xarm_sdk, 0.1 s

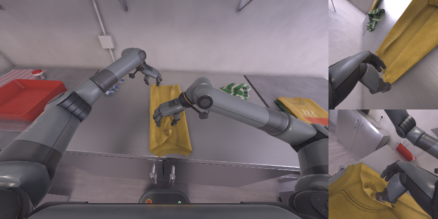R 414 -8 64, -1 12 -99, -4 99 12, 46, tips 17 16 123, 26 78 125, 6 78 125, -15 79 121. L 737 77 54, 30 7 -95, -7 100 6, 44, tips 17 -16 124, 26 -77 125, 6 -77 125, -15 -77 121. Base. Head 0 49. Camera 128 0 484, 66 0 -75, 0 -100 0
right.set_servo_cartesian([414.2, -7.9, 63.8, 173.1, -0.3, -177.8])
right.set_gripper_position(407)
right.move_thumb(16.8, 15.8, 123.3)
right.move_index(26.4, 78.2, 124.6)
right.move_middle(5.6, 78.3, 124.7)
right.move_ring(-15.4, 78.6, 121.2)
left.set_servo_cartesian([736.6, 77.1, 53.8, 176.7, 17.5, -177.2])
left.set_gripper_position(392)
left.move_thumb(16.6, -16.4, 123.6)
left.move_index(26.3, -77.1, 124.7)
left.move_middle(5.6, -77.4, 124.6)
left.move_ring(-15.3, -77.4, 121.1)
base.move(0.0, 0.0, 0.0)
head.move(0.0, 48.6)

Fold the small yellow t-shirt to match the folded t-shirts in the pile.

right.set_servo_cartesian([414.9, -7.1, 65.7, 176.6, -0.3, -177.8])
right.set_gripper_position(460)
right.move_thumb(16.8, 11.1, 123.3)
right.move_index(26.8, 81.6, 124.6)
right.move_middle(5.6, 82.6, 124.7)
right.move_ring(-15.9, 82.4, 121.2)
left.set_servo_cartesian([732.8, 79.0, 54.8, 180.9, 17.3, -176.0])
left.set_gripper_position(448)
left.move_thumb(16.6, -11.6, 123.6)
left.move_index(26.8, -81.9, 124.7)
left.move_middle(5.6, -81.7, 124.6)
left.move_ring(-15.8, -82.2, 121.1)
base.move(0.2, 0.0, 0.0)
head.move(-0.1, 48.6)
